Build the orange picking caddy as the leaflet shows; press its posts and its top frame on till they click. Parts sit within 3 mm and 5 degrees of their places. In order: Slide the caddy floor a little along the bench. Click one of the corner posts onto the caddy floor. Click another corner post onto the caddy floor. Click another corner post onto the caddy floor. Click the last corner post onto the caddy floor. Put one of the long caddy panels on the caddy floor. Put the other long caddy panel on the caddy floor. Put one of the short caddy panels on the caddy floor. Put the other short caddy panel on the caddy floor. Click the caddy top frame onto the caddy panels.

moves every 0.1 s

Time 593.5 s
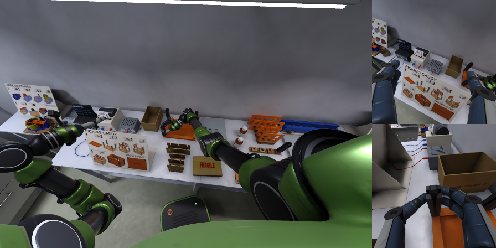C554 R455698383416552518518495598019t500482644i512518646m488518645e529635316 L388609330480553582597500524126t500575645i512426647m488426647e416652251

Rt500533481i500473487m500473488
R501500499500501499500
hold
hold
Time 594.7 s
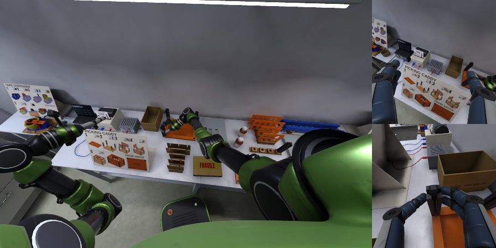C554 R455698382417553518518496598025t500479644i512521647m488521646e530636313 L388609330480553582597500524126t500575645i512426647m488426647e416652250

R502485498t500492500i500508500m500508500
R501473498t500490501i500510500m500510500
R501462499t500491501
R508455497500502501500
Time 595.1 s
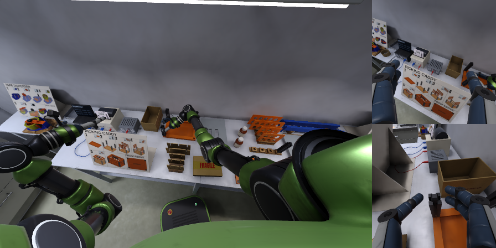C554 R455688382417553518519496598044t500469645i512530647m488530646e531639310 L388609330480553582597500524126t500575645i512426647m488426647e416652250

R522454494500506501500
R539463489500510501500
R553478485500514501500
R562491483500516501500
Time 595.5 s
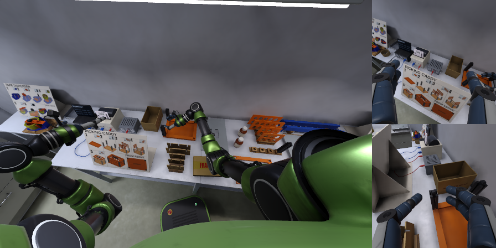C554 R469677379420553528531496595046t500468645i512531647m488531646e538647298 L388609330480553582597500524126t500575645i512426647m488426647e417652250

R566498483500517501500
R567500483500517500500
R566500483500517500500
R565500483500517500500
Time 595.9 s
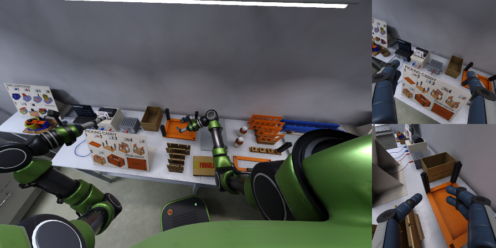C554 R492677374428553544550496587046t500468645i512531647m488531646e546655281 L388609330480553582597500524126t500575645i512426647m488426647e416652250

R565500483500518500500
R565500483500518500500
R565500483500518500500
R565500483500517500500
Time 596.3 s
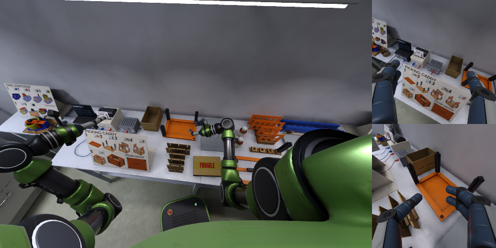C554 R514677368439553558567496574046t500468645i512531647m488531646e550658265 L388609330480553582597500524126t500575645i512426647m488426647e416652250

R565500483500517500500
R565500484500518500500
R565500484501518500500
R565500484501518500500
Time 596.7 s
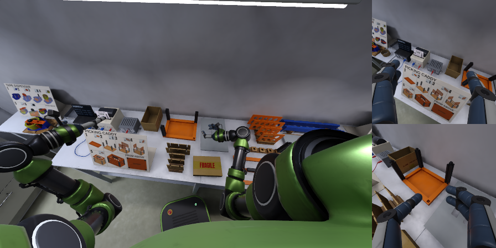C554 R537677363452553570581497558046t500468645i512531647m488531646e549658255 L388609330480553582597500524126t500575645i512426647m488426647e416652251

R566500484500518500500
R566500484500518500500
R566500484500518500500
R565500484500518499500
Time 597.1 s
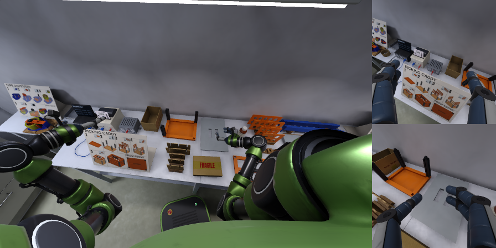C554 R561677358468552579592497540046t500468645i512531647m488531646e546658251 L388609330480553582597500524126t500575645i512426647m488426647e416652251

R565501484499518499500
R565500484499518499500
R566500485500518500500
R566500485500518500500
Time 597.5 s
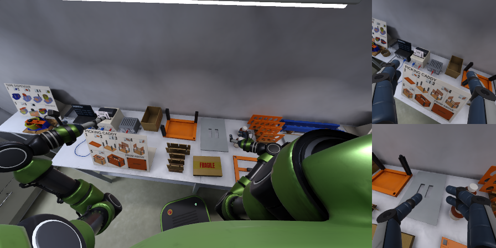C554 R583677352485553584598497520046t500468645i512531647m488531646e545658252 L388609330480553582597500524126t500575645i512426647m488426647e416652251

R566501485500518500500
R566500485500518499500
R566500485500518499500
R565500485500518500500
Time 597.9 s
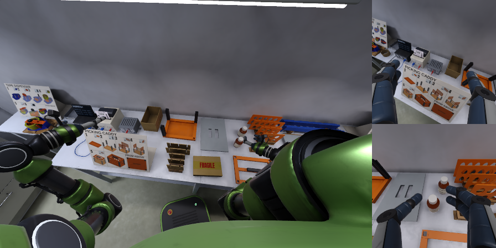C554 R606677347503552585600497499046t500468645i512531647m488531646e548658255 L388609330480553582597500524126t500575645i512426647m488426647e416652251

R563500485500518500500
R558500486499516500500
R551499488499514499500
R541499490500511499500
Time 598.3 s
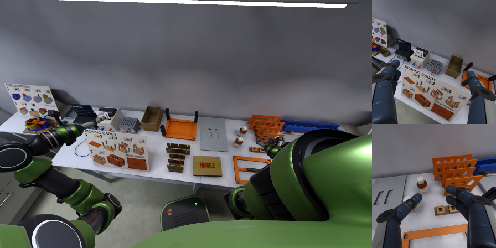C554 R624677343517553583598497482046t500468645i512531647m488531646e555658258 L388609330480553582597500524126t500575645i512426647m488426647e416652251

R531500492500509500500
R520499494500506500500
R510499497
hold
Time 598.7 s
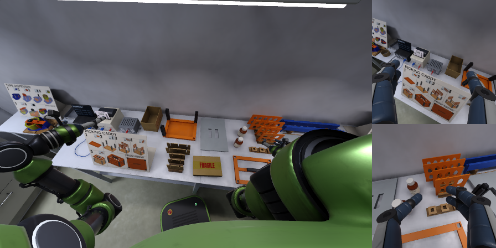C554 R633677341524553581597497474046t500468645i512531647m488531646e558658259 L388609330480553582597500524126t500575645i512426647m488426647e416652251

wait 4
R499500499
hold
hold
hold
B500499500
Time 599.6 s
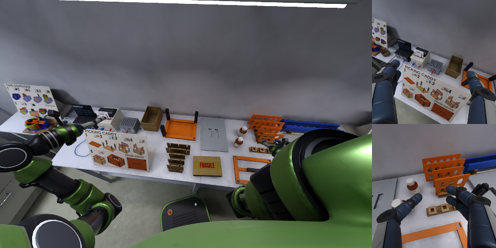C554 R633677341524553581596497474046t500468645i512531647m488531646e558658259 L388609330480553582597500524126t500575645i512426647m488426647e416652251

B497494502
B491483505
B485470508
R505502497 B480458511
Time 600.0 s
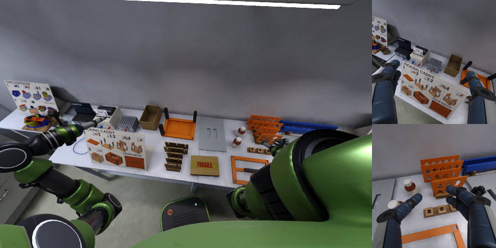C554 R635676341524553581596496474046t500468645i512531647m488531646e559658259 L389610330480554582597500524126t500575645i512426647m488426647e417652251

B477450513
B474445515
B473443515
B473443515
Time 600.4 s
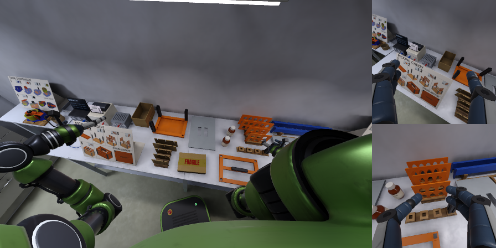C554 R632677341524553581596497474046t500468645i512531647m488531646e553658260 L387609330480553582597500524126t500575645i512426647m488426647e412652252

B475448514
B479455512
B483465510
B489476507
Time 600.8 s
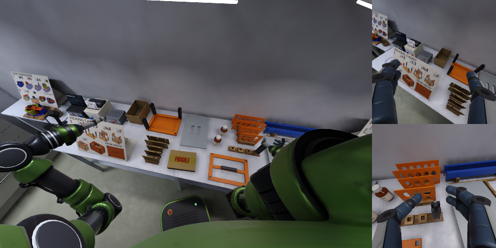C554 R632678341524553581597497474046t500468645i512531647m488531646e554658260 L387608330480553582597501524126t500575645i512426647m488426647e412652252

B494488503
hold
hold
hold
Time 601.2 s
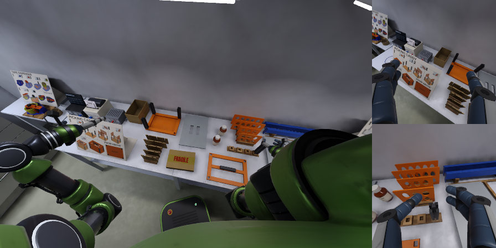C554 R633677341524553581596497474046t500468645i512531647m488531646e557658259 L387609330480554582597500524126t500575645i512426647m488426647e416652250

hold
hold
hold
hold
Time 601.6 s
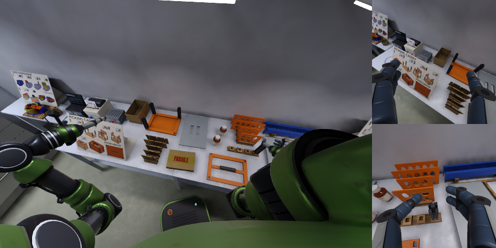C554 R633677341524553581596497474046t500468645i512531647m488531646e557658259 L388609330480553582597500524126t500575645i512426647m488426647e415652251

hold
hold
R496506499
R495513499
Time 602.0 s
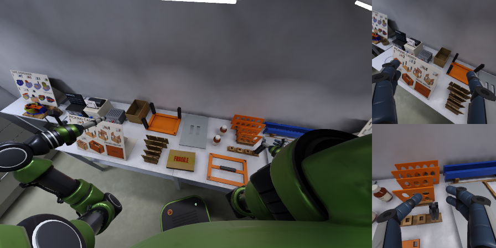C554 R632678341524553581596497474046t500468645i512531647m488531646e557658259 L388609330480553582597500524126t500575645i512426647m488426647e416652251

R496516499
R498512499
R500508499
R500505499
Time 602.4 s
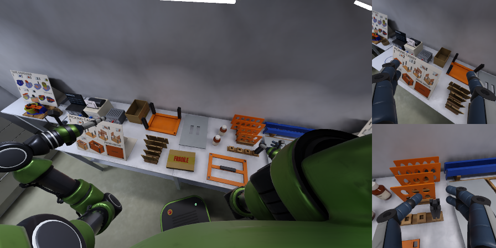C554 R631683341524553581596497474046t500468645i512531647m488531646e556658258 L388609330480553582597500524126t500575645i512426647m488426647e416652251

hold
hold
hold
R500510499t500504500i500496500m500496500
R501521499i500495500
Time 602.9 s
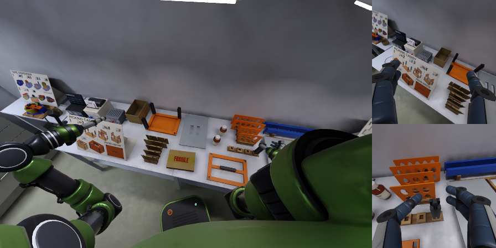C554 R632684341524553581596497474045t500468645i512531647m488531646e556658258 L388609330480553582597500524126t500575645i512426647m488426647e416652251

R501530499t500505500i500495500m500495500
R501530499t500505500i500495500m500496500
R500525499t500504500i500495500m500496500
R500518499t500504500i500495500m500496500
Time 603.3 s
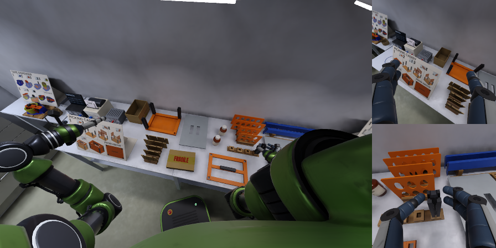C554 R632694341524553582597497474033t500475645i512525647m488525646e556658259 L388609330480553582597500524126t500575645i512426647m488426647e416652251

R500510499t500504500i500495500m500496500
Rt500504500i500495500m500496500
Rt500504500i500495500m500496500
Rt500504500i500495500m500496500
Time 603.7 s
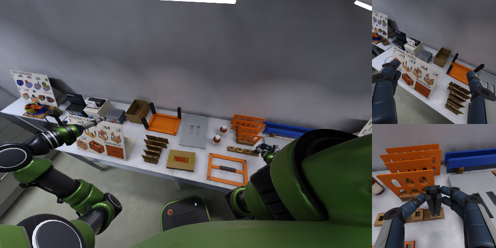C554 R632697341524553581596497474025t500479645i512520647m488521646e556658259 L388609330480553582597500524126t500575645i512426647m488426647e416652251

Rt500499500i500500499m500496500
Ri500500499m500499500
Rt500514495i500489496m500491497
Rt500528487i500478492m500481493
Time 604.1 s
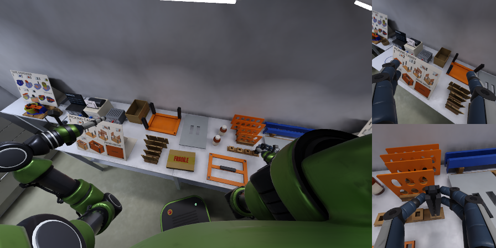C554 R632697341524553581596497474023t500479645i512519646m488519646e556658259 L388609330480553582597500524126t500575645i512426647m488426647e416652251

R500498499t500536479i500471487m500473488
R500496499t500534480m500473487
R500488499t500532481i500470486
R500480499t500532482
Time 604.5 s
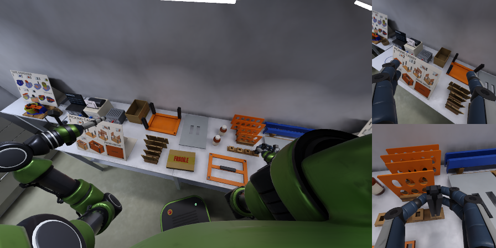C554 R632696341524553581596497474019t500482644i512518646m488518646e556658259 L388609330480553582597500524126t500575645i512426647m488426647e416652251

R500468499
R500458499
R500447499
R499439499
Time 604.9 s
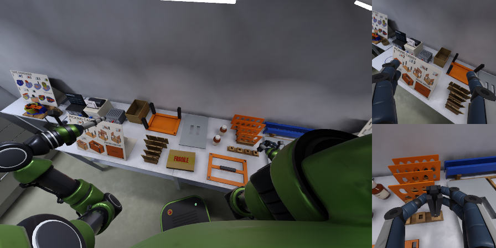C554 R632682341524553581596497474019t500482644i512518646m488518646e556658259 L388609330480553582597500524126t500575645i512426647m488426647e416652251

R495435500
R487435502
R473443507
R459454511
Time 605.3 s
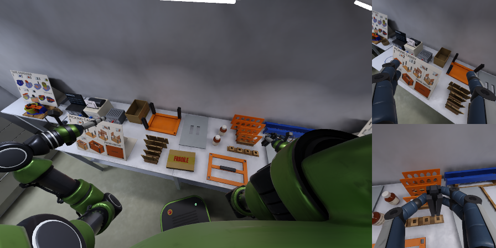C554 R628660342524553581596496474019t500482644i512518646m488518646e557658259 L388609330480553582597500524126t500575645i512426647m488426647e416652251

R446470514
R439483516501500500500
R434493516
R434497516t500531483
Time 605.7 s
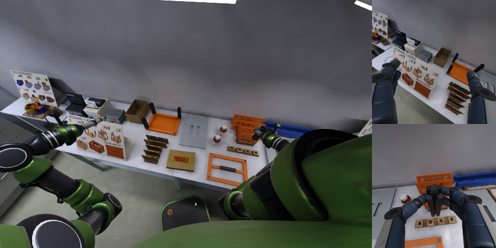C554 R608653348524553581596497473019t500482644i512518646m488518646e547658254 L388609330480553582597500524126t500575645i512426647m488426647e416652251

R434498516501500500500
R434499517
R434500517
R434500517
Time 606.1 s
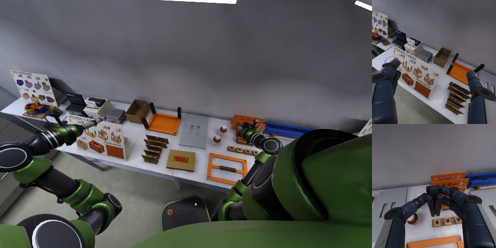C554 R585652355525553581596496473019t500482644i512518646m488518646e539657243 L388609330480553582597500524126t500575645i512426647m488426647e416652251

R435500517
R434500517
R434500517
R434499517
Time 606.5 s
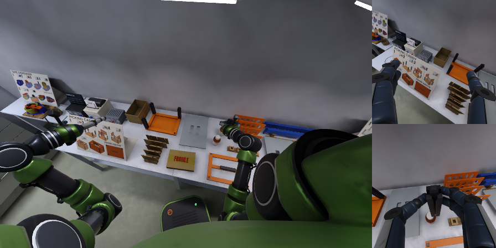C554 R562653361525553581596496472019t500482644i512518646m488518646e543656235 L388609330480553582597500524126t500575645i512426647m488426647e416652251

R434499518
R434499518
R434500518
R434500518
